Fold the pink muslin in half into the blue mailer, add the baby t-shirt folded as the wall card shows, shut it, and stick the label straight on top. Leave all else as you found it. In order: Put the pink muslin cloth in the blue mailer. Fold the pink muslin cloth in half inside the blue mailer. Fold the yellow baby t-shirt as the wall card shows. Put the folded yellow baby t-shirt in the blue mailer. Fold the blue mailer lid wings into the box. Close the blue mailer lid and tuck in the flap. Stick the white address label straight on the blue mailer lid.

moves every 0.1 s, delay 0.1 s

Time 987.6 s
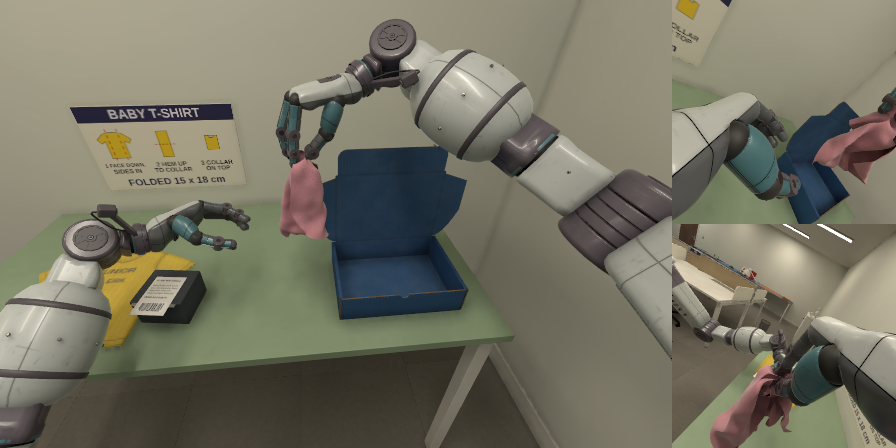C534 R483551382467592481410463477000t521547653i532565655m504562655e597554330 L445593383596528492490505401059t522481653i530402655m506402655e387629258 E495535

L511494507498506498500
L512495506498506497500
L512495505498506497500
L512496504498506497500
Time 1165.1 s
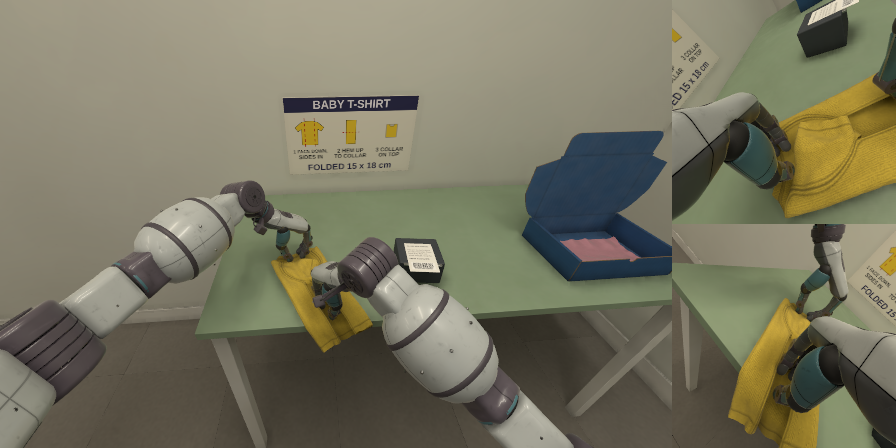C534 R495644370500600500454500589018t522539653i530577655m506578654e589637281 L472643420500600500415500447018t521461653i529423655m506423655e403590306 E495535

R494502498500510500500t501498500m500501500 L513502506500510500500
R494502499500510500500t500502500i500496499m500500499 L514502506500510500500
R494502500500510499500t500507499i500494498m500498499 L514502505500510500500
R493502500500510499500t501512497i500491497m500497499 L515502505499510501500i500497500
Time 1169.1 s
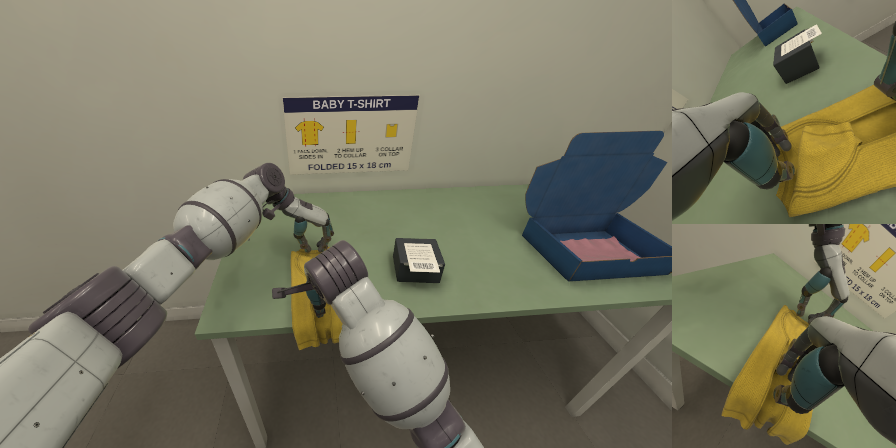C534 R490639368499600501483499598017t521539653i530577654m506577654e560648271 L484638423502600501403502475018t521461653i530423655m506423655e420584315 E495535

R503487498505498500500t500489500i500511500m500511500e511499501 L492485493501494497500t500510500i500490500m500490500
R504486495506497501500t500489500i500511500m500511500e514500498 L488483488502491496500t500511500i500489500m500489500
R505486494508497502500t500489500i500511500m500511500 L484484483503489494500t500512500i500489500m500489500
R508488493509497502500t500489500i500511500m500511500 L481486479504488492500t500512500i500489500m500489500
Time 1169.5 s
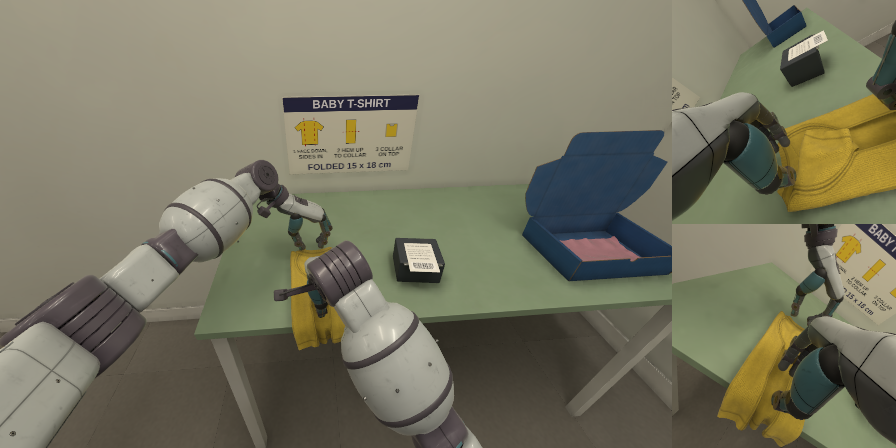C534 R491634367498600509479491597042t521527653i530589654m506590654e565648270 L480632420505600503406506465042t521473653i530411655m506410655e407588308 E495535

R510490493510497503500t500488500i500511500m500511500 L479488477505488491500t500512500i500489500m500489500e450519464
R511492492511497503500t500488500i500511500m500511500 L478489475506488491500t500511500i500489500m500489500
R512493492511497503500t500488500i500511500m500511500 L478489473506487490500t500511500i500489500m500489500
R512494491510497503500t500490500i500510500m500510500 L478492471506487490500t500510500i500490500m500490500
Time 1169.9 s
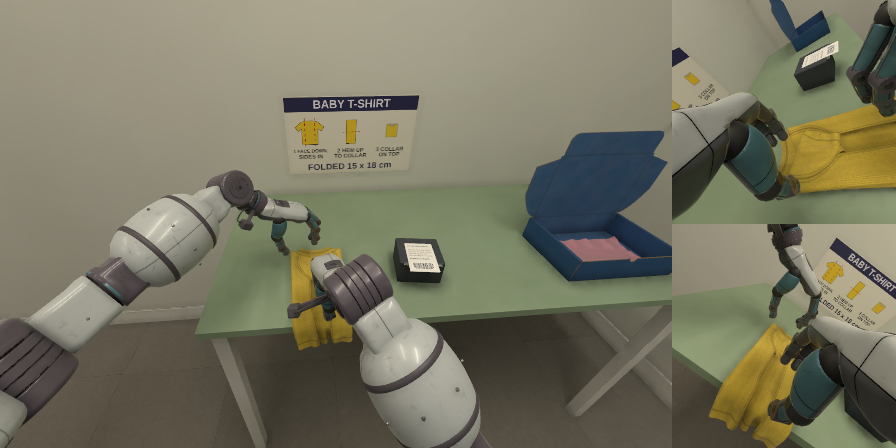C534 R495630365493597523476476594071t521513653i530604655m506604654e574651262 L472626410516598513415520451070t521487653i530397655m506396655e387596292 E495535

R512495492510497503500 L480493471506488491500
R512497491510497502500 L482495470506488491500
R512498491510497503500 L485496470506488491500
R512499491510497503500 L489499469505488491500
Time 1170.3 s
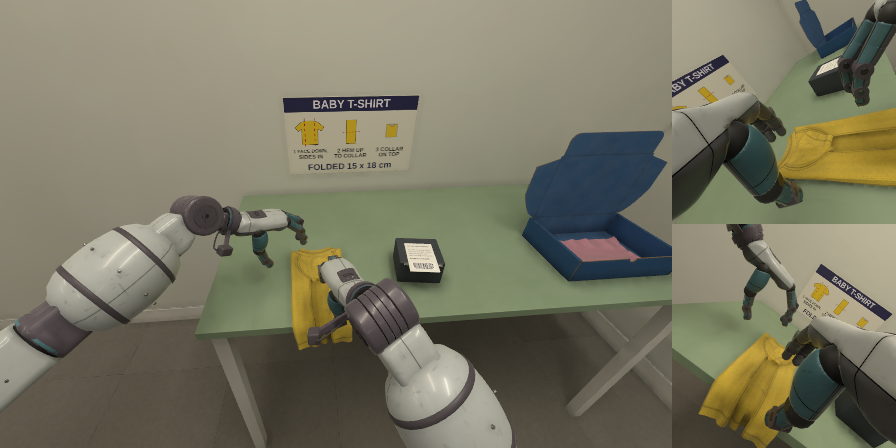C534 R500627362488592537473461588086t521505653i530611655m506612654e584653252 L465623398525593526429535439086t521495653i530389655m506389655e372603273 E495535

R510500490511497503500 L493500470506488491500
R509501489511497503500 L498502470508489491500
R509503488512497504500 L501503468510490492500
R509503487512497505500 L503504466511491492500
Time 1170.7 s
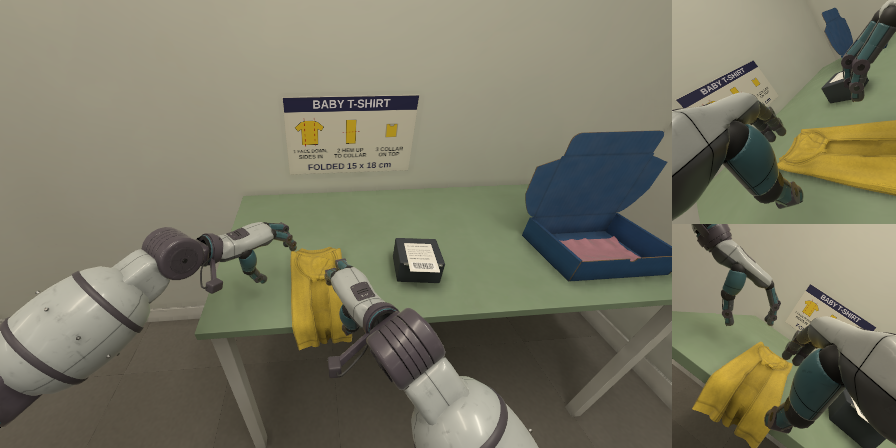C534 R504627359482585550471447580087t521505653i530612655m506612654e594653238 L463622386531587539446550433086t521495653i530389655m506388655e366611254 E495535

R508504486512497505500 L503505466511491493500e502531450
R507505486511498504500 L503506466511492493500e510534449
R507506487511498504500 L504506467512492494500e520541446
R507506487511498505500 L504508468512492494500e532546442
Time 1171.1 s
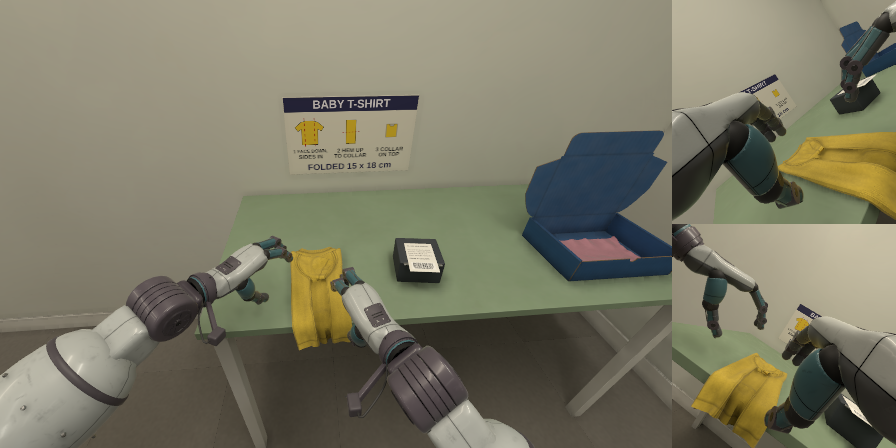C534 R507628353474574562473433569087t521505653i530612655m506612654e600653222 L464623373533576556460565436086t521495653i530389655m506388655e370625233 E495535

R506506486511497505500 L504509468511492494500e540547439
R506507486512498505500 L503510467511491493500
R505509487512498505500 L503511467512491493500
R503509489513498505500 L503512469513492494500
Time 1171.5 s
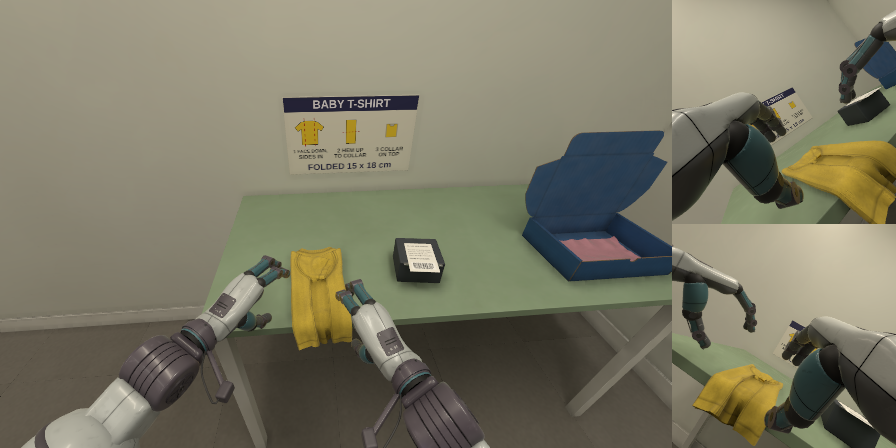C534 R509629349468563571475422557087t521505653i530612655m506612654e601652209 L465625361533564569472577443086t521495653i530389655m506388655e382639214 E495535

R502510490513498505500 L505514470513493494500
R500515491514498506500 L510519471514494494500
R498518490514498507500 L515523472515495495500
R497522491514499507500 L520528474515496495500
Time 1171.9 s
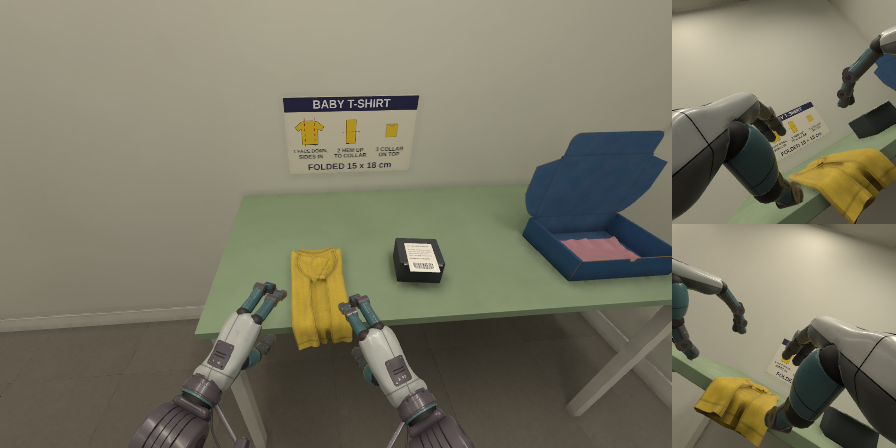C534 R510633345461545580480411541087t521505653i530612655m506612654e593653194 L467629349531546583484589457086t521495653i530389655m506388655e404650189 E495535

R497524493514499507500 L522531479515496494500
R495527496514499507500 L522533486515497494500
R495529499514499507500 L520534492515498495500
R493530500512500507500 L517535497513499495500
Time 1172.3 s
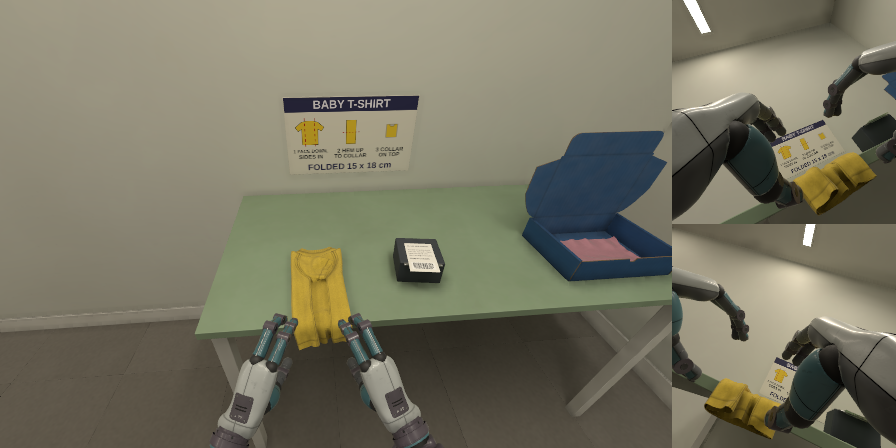C534 R508643341455521587490402519087t521505653i530612655m506612654e572655185 L477641340529521593494598480086t521495653i530389655m506388655e428654176 E495535

R493529501511500507500 L513534500511499495500
R494524502508500506500e489505515 L510528501509500496500
R497518502505500504500e503503515 L508521501506500498500
R499509502e506502509 L504511501
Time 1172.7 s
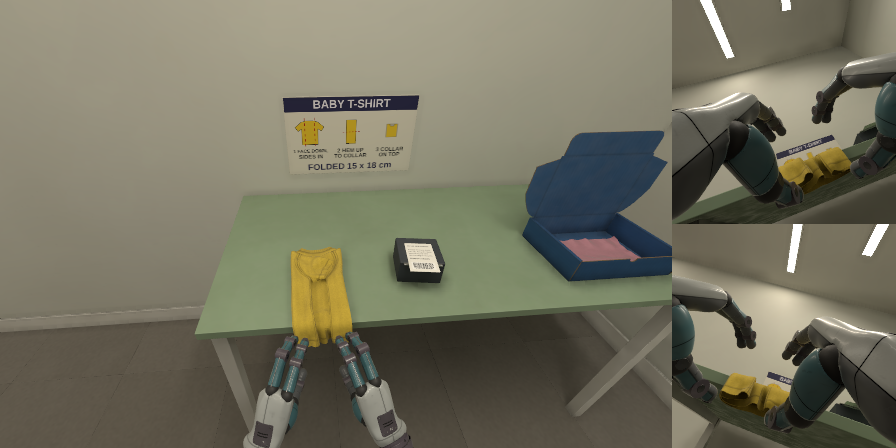C534 R506653341454504589500400504087t521505653i530612655m506612654e566657189 L482652339529504596500600496086t521495653i530389655m506388655e435657181 E495535

R499503501501500500500
L499501500
hold
hold
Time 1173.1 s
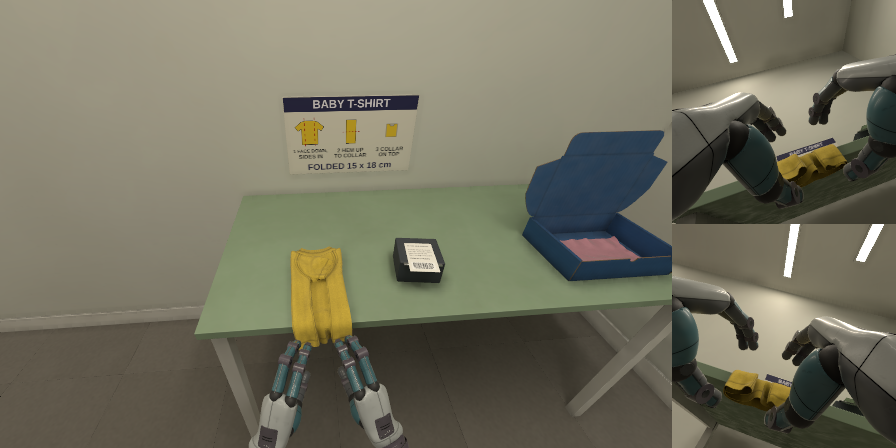C534 R505654342454502589500400502087t521505653i530612655m506612654e566657190 L482654339528503596500600496086t521495653i530389655m506388655e435657182 E495535

L500500501
R500500503e505500504 L500500503
R500500506e509501509 L501500507
R500501511e512502514 L502501512
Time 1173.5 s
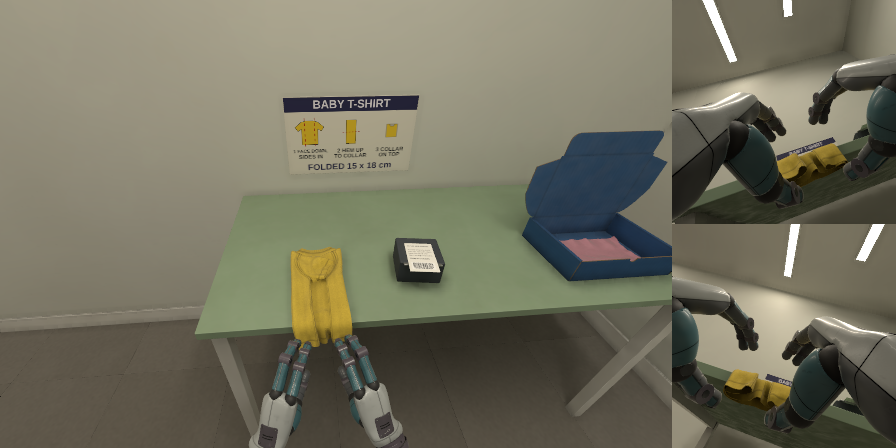C534 R505654343454502589500400503087t521505653i530612655m506612654e568657192 L482654341528504596500600496086t521495653i530389655m506388655e436657183 E495535

R499501514e514502518 L502501515
R499500518499500500500e515502521 L501501518
R499500519 L501501519
R498501519 L501500520
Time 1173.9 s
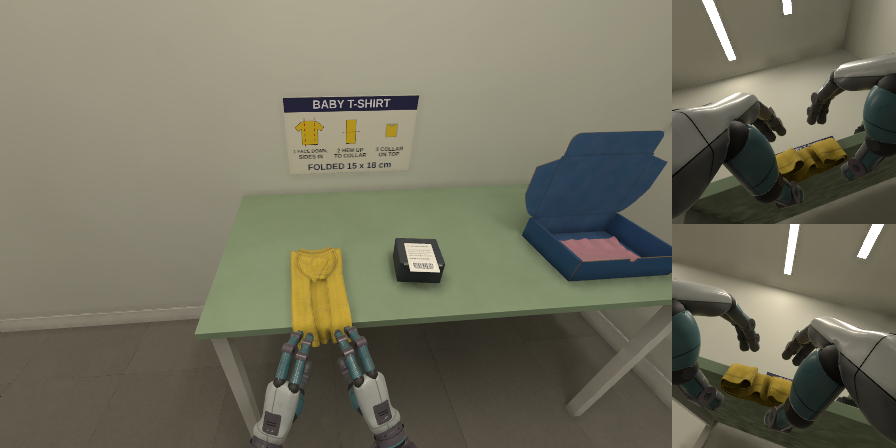C534 R505655350454503589500400504087t521505653i530612655m506612654e573658200 L483654348528503596500600496086t521495653i530389655m506388655e436658189 E495535

R498500519 L500500520500500500500
R498500520 L500500521
R497499521 L500500521
R497500521 L500500521
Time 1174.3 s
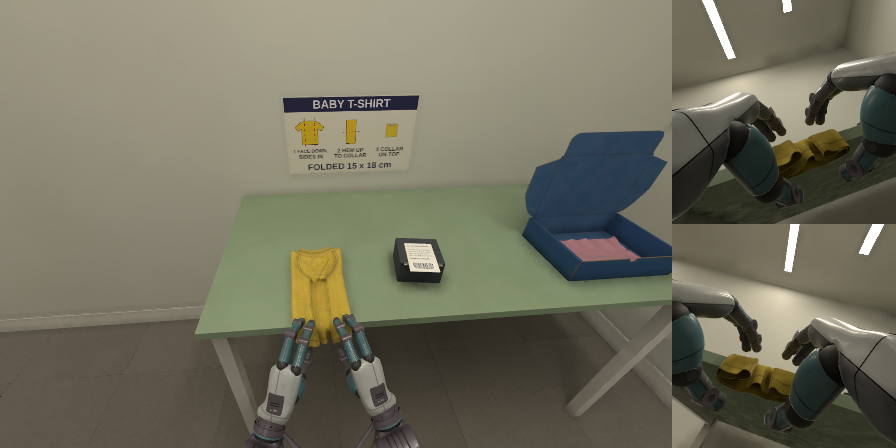C534 R504654357454503589500400503087t521505653i530612655m506612654e572659206 L483655355529503596500600497086t521495653i530389655m506388655e437659196 E495535

R497500520 L499500520
R497499517 L499498518
R498497514 L499497514
R499495510 L500495510
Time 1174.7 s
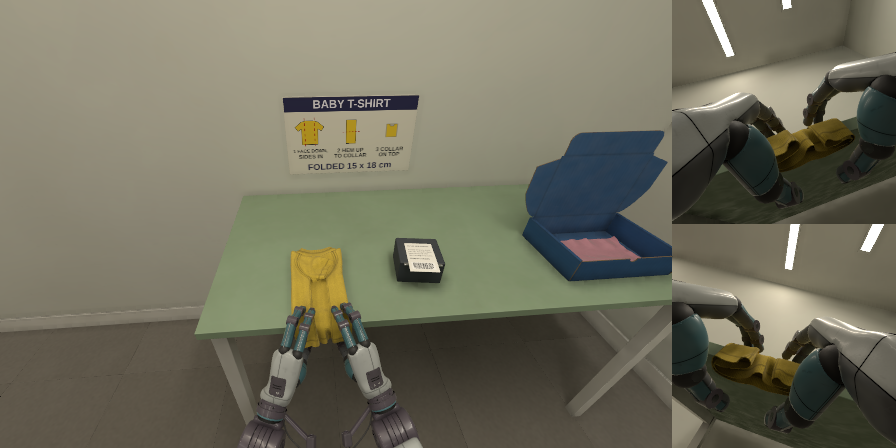C534 R503654365454503589500400503087t521505653i530612655m506612654e570660214 L483654363529503596500600497086t521495653i530389655m506388655e438660204 E495535

R500494506 L500494506
R500496503 L500495503
hold
hold
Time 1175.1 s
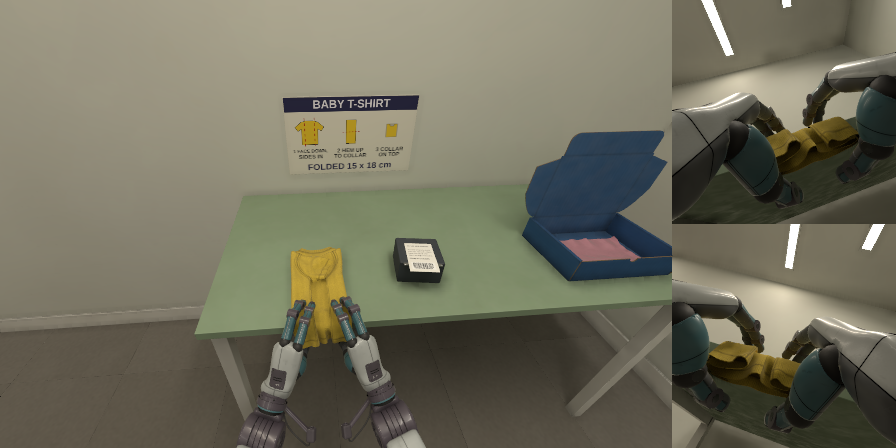C534 R502652367454503589500400504087t521505653i530612655m506612654e569660216 L482652365529503596500600496086t521495653i530389655m506388655e438660206 E495535

hold
R500500498t500506500i500496500m500496500 L500500498t500496500i500503500m500503500
R500500496t500508500i500493500m500493500 L500500496t500492500i500506500m500507500
R500500494500499499500i500490500m500490500 L500501494t500489500i500509500m500510500
R500500492t500506500i500495500m500495500 L500501493t500495500i500504500m500505500
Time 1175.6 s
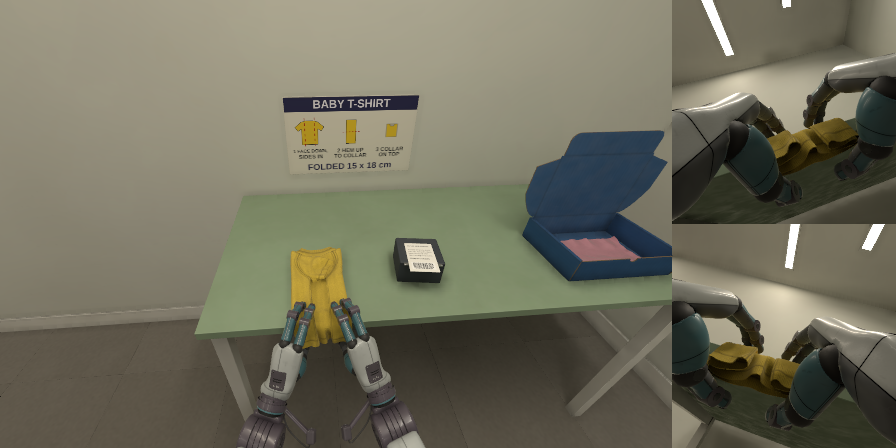C534 R503653366454504589500400504073t521511653i530605655m506605654e570660215 L483652364528503596500600496073t521488653i530395655m506395655e438660205 E495535

R501500491t500505500i500495500m500495500 L500501491t500496500i500505500m500505500
R501500490t500503500i500498500m500499500 L500501490t500501500i500501500m500501500
R501500490t501512500i500491500m500496500 L500501490t501493500i500505500m500503500
R501501490t500501500i500498500m500498500 L500500490t501500500i500501500
